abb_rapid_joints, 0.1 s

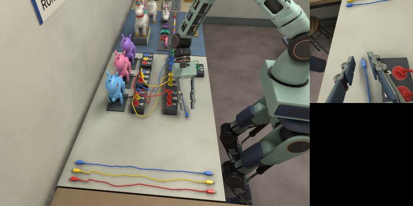R joints 13 48 1 111 45 58 -158, 406 89 60, -23 67 -71, 95 32 0, 34. Torso joints 381. Base. Camera 419 800 749, 13 -70 -70, -98 -19 1
MoveAbsJ [13.0,47.9,0.6,110.6,44.6,58.0,-158.1], vmax, fine, tool0;
g_MoveTo 34.0;
Set_torso [381.3];
Set_base [0.0,0.0,0.0];

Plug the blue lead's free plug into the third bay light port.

MoveAbsJ [13.2,49.0,0.9,110.5,45.0,57.0,-158.8], vmax, fine, tool0;
Set_base [-0.1,0.0,0.0];
